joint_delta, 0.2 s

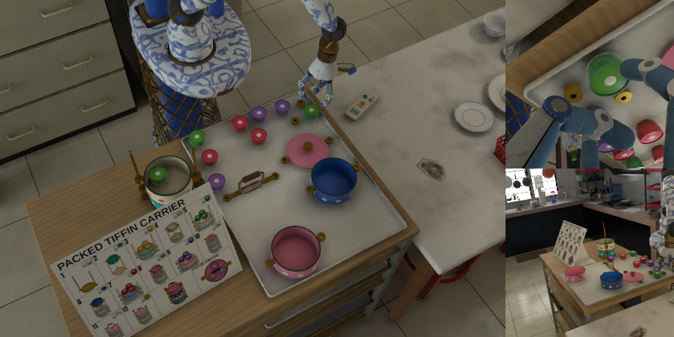R joints -49 39 3 108 -23 41 130, 369 300 68, 12 -20 -97, 49 -84 23, 56, tips 0 29 102, 34 20 147, -34 20 147. Torso joints 581. Base. Camera 1308 -420 1419, -49 25 -84, 46 89 -1

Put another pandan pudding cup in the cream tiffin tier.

R499503497504498488504499t500500499i500500500m500500500
